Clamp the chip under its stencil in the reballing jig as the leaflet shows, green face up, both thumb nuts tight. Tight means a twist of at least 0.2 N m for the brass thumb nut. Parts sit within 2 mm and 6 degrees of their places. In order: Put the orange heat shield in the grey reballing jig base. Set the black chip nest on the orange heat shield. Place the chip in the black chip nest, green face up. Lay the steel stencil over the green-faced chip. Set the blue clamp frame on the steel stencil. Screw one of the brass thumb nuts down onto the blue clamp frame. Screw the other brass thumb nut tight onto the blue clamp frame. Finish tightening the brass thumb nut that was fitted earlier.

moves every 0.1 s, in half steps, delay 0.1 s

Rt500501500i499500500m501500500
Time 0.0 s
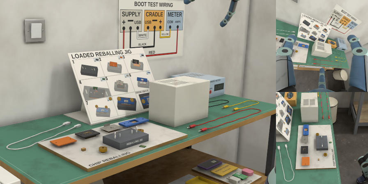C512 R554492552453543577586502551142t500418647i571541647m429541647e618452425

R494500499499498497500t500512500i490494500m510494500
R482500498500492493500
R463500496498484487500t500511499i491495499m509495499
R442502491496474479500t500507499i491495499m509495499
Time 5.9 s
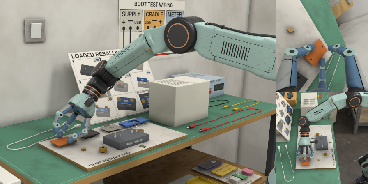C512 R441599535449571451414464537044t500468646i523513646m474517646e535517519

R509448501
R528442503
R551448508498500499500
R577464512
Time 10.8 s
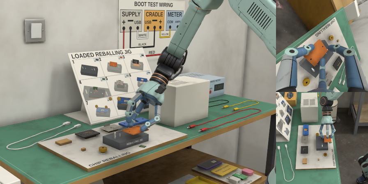C512 R497589538453575454413470539044t500468646i523514646m474517646e561478519

R475508522
hold
R496502502
hold
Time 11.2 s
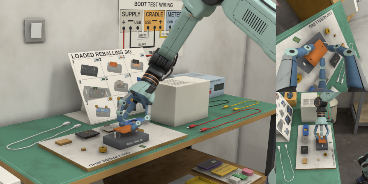C512 R491591544452574453413469539044t500468646i523514646m474517646e558484522

R500500500
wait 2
R500502500
R500504500
R500506500
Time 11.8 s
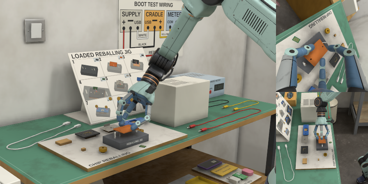C512 R490591544452574453413469539044t500468646i523514646m474517646e558484522

R499508502
R499510502
R500512500499500502500
R501512498
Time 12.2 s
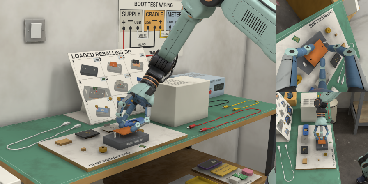C512 R490592544452574453413469539044t500468646i523514646m474517646e557485523

R500512500
R500508500
R500504500
hold
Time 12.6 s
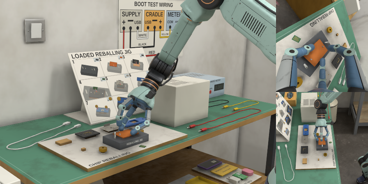C512 R490595544451574453414468539044t500468646i523514646m474517646e557486524

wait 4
Rt500503499i501501500m502497499
Rt500498500i506503501m498499500
Rt500493500i510506501m493502500
Rt500491500i511506501m491503500
hold
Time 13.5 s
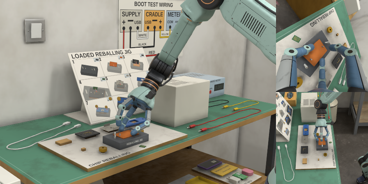C512 R490595544451574453414468539050t500466646i527516646m472517646e557486524

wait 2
Rm497501501
Rm497502501
R500500500
R500498500m496502501
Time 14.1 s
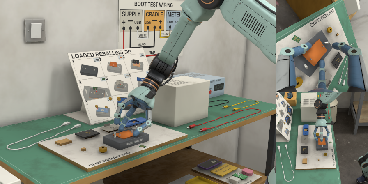C512 R490595544451574453414468539064t500459646i535520647m466520646e557486524

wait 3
Rm497501500
hold
hold
R500494500
R497488501m498500500
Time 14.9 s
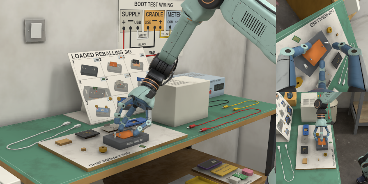C512 R490594544451574453414468539066t500459646i535520647m464521647e557486524

R487484506m501499500
R472484511t500499500i501501500m501500500
R448490520501498503500m501500500
R426498525500498504500
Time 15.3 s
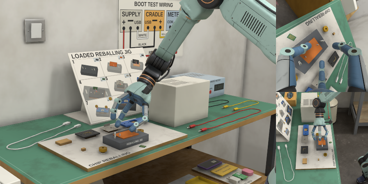C512 R486591546451574453414468539067t500459646i535520647m463521647e556486523

R413502531500498504500
R410502532500498504500
R416506530501498505500
R424512528501500505500
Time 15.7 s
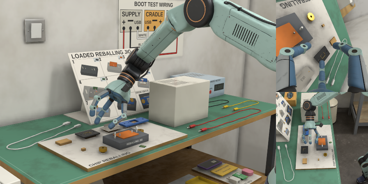C512 R467591552451572451414466537068t500458646i536521647m463521647e549499526

R449514518500500504500
R472514511
R490508505
hold
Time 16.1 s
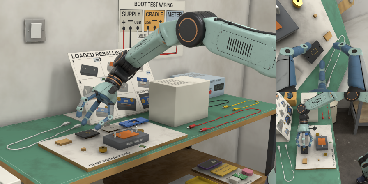C512 R458594555450571451414464536068t500458646i536521647m463521647e544513528

hold
hold
hold
R498506499
R498512499
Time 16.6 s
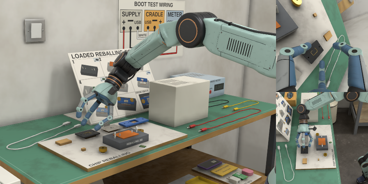C512 R458594555449571451414464537068t500458646i536521647m463521647e544514528

R498518499
R498522499500502500500
R500520500
R500512500
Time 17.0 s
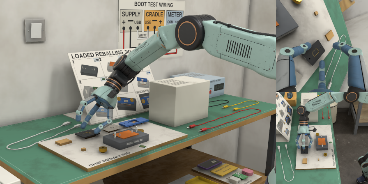C512 R457598555449571451414464537068t500458646i536521647m463521647e544516528

R500506500
hold
R500500500
Rt500505500i495497500m505497500
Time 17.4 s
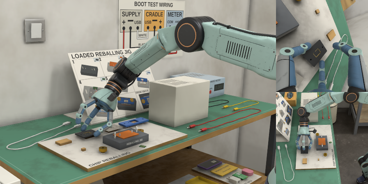C512 R457599555449571452415464537068t500458646i536521647m463521647e543517529

Rt500512500i490494500m511494500
Ri490494500m511494500
Rt500501500i498498499m503498499
Rt500504499i494496498m506496498
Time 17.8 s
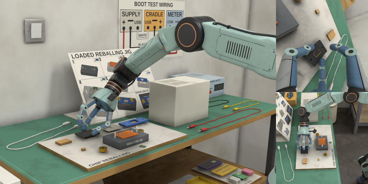C512 R457599555449571452415464537048t500469646i527516647m472517647e543517529

hold
hold
hold
hold
R500492500
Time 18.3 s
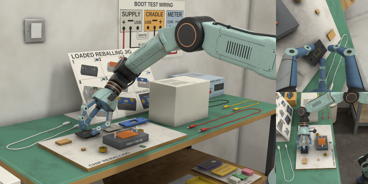C512 R457599555449571452414464537044t500468646i523513645m474517646e543517529

R500482500
R500466500
R505454499
R521450492
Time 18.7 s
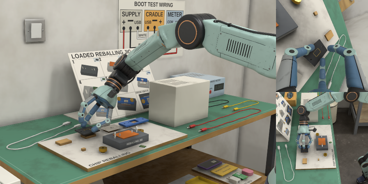C512 R457595555449571452415464537043t500468646i522513645m474517646e544514528

R540454485
R562470479
R578484473498500499500
R584494470
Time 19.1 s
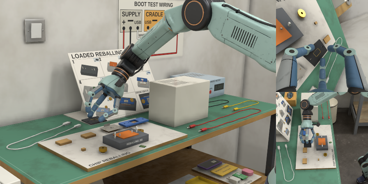C512 R466586552448571452415464538043t500468646i522513645m474517646e549499526

R587500469498498499500
R581510472
R567520475
R545520483
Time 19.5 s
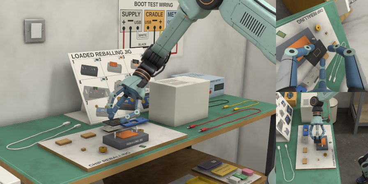C512 R484586546448571452415464538043t500468646i522513645m474517646e556486523

R524516491
R511510497
hold
hold
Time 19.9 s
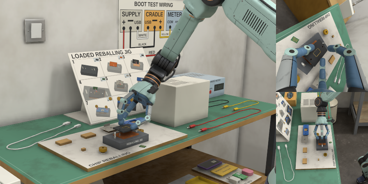C512 R491590543449571451415464538043t500468646i522513645m474517646e558484523

hold
hold
R500502500498502499500
R499504502499502497500
R499506502499502497500
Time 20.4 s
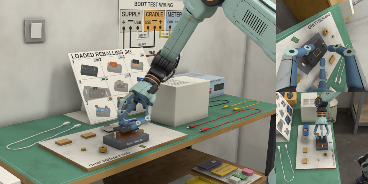C512 R491590543449571451415465539043t500468646i522513645m474517646e558484523

R499510502498502496500
R499512502
R499512502
R500510500
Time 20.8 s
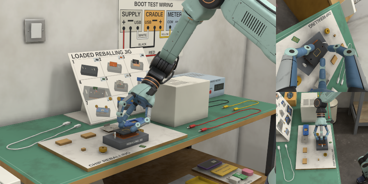C512 R490592544450571451414467540043t500468646i522513645m474517646e558486524

R500510500
R500508500
R500506500
hold
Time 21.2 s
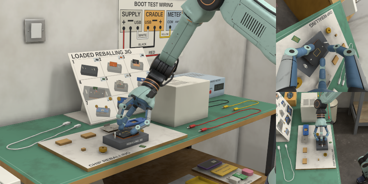C512 R490594544450571451414467540043t500468646i522513645m474517646e557487525

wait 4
Rt500503499i501501500m502496499
Rt500498500i506503501m498499500
Rt500493500i511506501m493502500
Rt500491501i512507502m491503501
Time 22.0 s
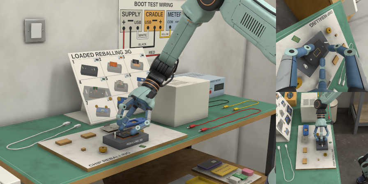C512 R490594544450571451414467540046t500468646i525514645m473517646e557487525

Rt500491500i508505501m491504500
Rt500495500m495502500
Rt500499500m498501500
hold
hold
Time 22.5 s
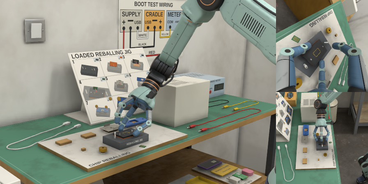C512 R490594544450571451414467540065t500459647i535520646m465520646e557487525

R500498500
hold
R500498500
R500498500
hold
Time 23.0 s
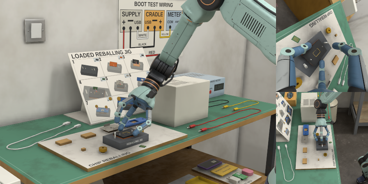C512 R490594544450571451414467540066t500459647i535520646m465520647e557487525

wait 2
R500494500
R500486500501502498500
R504480498501502494500
R508478495503504488500t500506500i495497500m505497500
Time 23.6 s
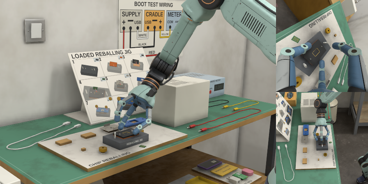C512 R490593544450572451414467540066t500459647i535520646m465520647e558486524

R513484489506508478500t500512500i490494500m510494500
R519492484511514467500t500512500i490494500m510494500
R522496479515518460500t500512500i490494500m511494500
R524498480516518458500t500512500i490494500m511494500
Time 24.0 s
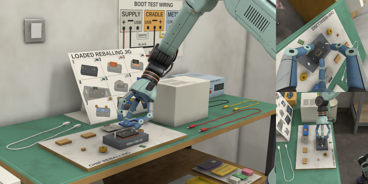C512 R494589542460581458413480544047t500469647i527516647m472516647e558479518

R527498479519520458500t500502499i498499499m502499499
R527500479521522459500t500505498i494497498m506497498
R525508478521522461500t500501500i499499500m502499500
R525518478523522462500t500506499i495497499m506497499
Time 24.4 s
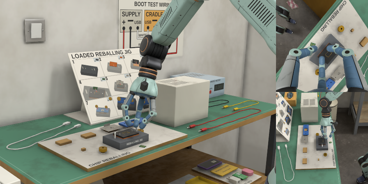C512 R500590538481595474417499556031t500477646i520512646m479512646e558472508

R523530481523520467500
R517538484519516472500t500502501i498499501m502499501
R511534490513512482500t500501500i499499500m501499500
R505522496508506491500t500499501i500500501m499500501
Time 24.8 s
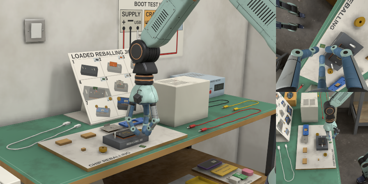C512 R505596534502600491428508569020t500482645i516509645m484509645e553472502

R504510498
R501504498
hold
hold
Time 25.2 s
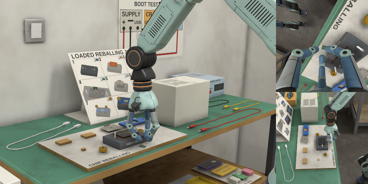C512 R506599534506600494430508571021t500481646i516509646m484509646e551473502

hold
R500506500
R498512499500502500500
R498520499
R498524499
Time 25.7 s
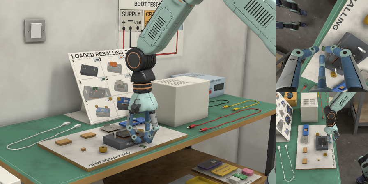C512 R506601533506600494430508571021t500481646i516509646m484509646e551474502

R499520497
R500512500
hold
hold
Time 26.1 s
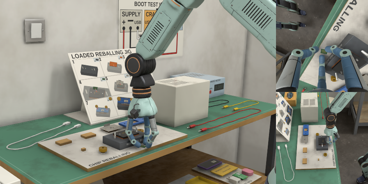C512 R506604533506600494430508571021t500481646i517509646m484509646e549476503

Rt500504500i496499500m504498500
hold
Rt500505500
Rt500505500i495498500m504498500
Rt500504500m504498500
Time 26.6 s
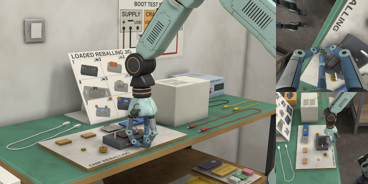C512 R506604533506600494430508571015t500485646i516508647m487507646e549476503

R503504499t500503500i495498500
Ri494498499
Ri496499498
Rt500502499i495498498m503499499
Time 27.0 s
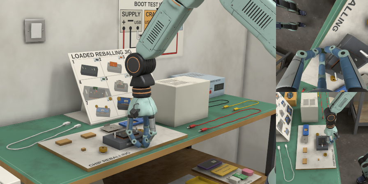C512 R505604533505600494430508571009t500490646i514508647m491505646e549476503

hold
hold
hold
hold
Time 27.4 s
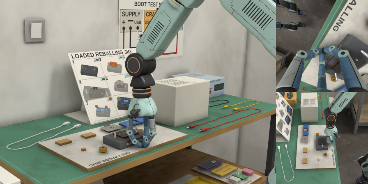C512 R506604533506600494430508571007t500491646i513507647m491505646e549476503

R507504504
R509504508
R516504512
R520504517
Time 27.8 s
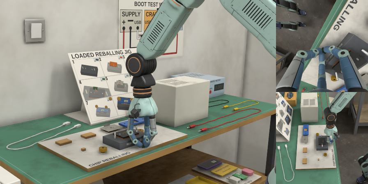C512 R506604534506600494430508571006t500491646i514506647m491504646e549476504

R521502520
R521502520
R521502520
R521502520500500500500
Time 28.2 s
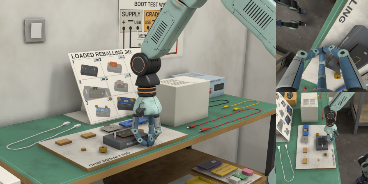C512 R510604538506600494430508571006t500491646i514505647m491505646e551475506

R520502517
R522502518
R521502520
R519502519
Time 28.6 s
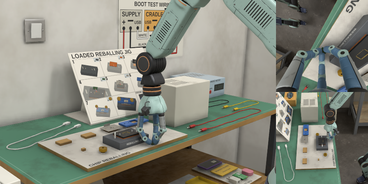C512 R514604541505600494430508571006t500491646i514505647m491505646e553475508

R515502514
R512502512
Rt500498500i497501499m500501499
Rt500493501i500503500m496503500
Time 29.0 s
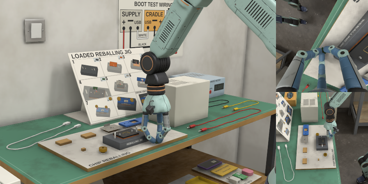C512 R517604544505600494430508571006t500491646i514505647m491505646e555475509

Rt500491501i502504500m493504500
Rt500492501m493504501
Ri503504501
Ri503504501m496502501
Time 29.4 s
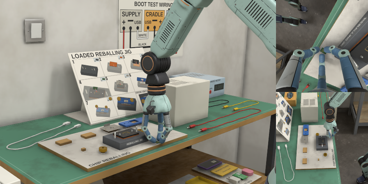C512 R518604545506600494430508571016t500483647i514507646m487507646e555475509

Ri504504501m496502501
hold
Rm497502501
Rm497502501
hold
Ri502502502
hold
R500496500
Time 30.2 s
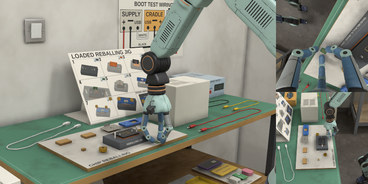C512 R518604545506600494430508571022t500481647i516510646m483509646e555475509

R500488500
R500474500i501500500m501500500
R500464500i499498499m502499500
R500458500
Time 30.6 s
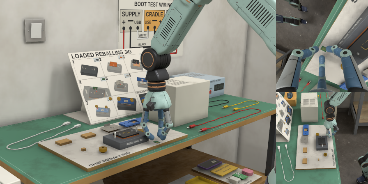C512 R518600545506600494430508571024t500481647i518511648m482510647e556473508

R500460500
R500468500
R502480501
Ri499500500
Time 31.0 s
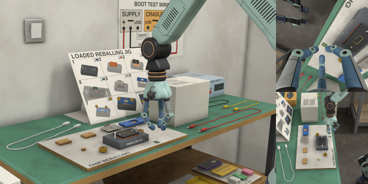C512 R518592545506600494430508571022t500481647i517510647m484509647e559469505

R500498500
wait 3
Rt500491503i508504503m492504503
Rt500471506i526514506m475515506
Rt500454504i543525503m457525503
